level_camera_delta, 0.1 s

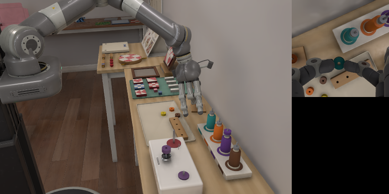R 194 507 941, 29 95 -15, -35 -4 -94, 16, tips 0 -23 158, 30 102 174, 0 16 160, -30 95 176. Base. Camera 1485, -2 46 89, 100 4 0

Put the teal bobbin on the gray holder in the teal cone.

R531482468500500499485t500507496i500506496m500489494r500500500 B500500500
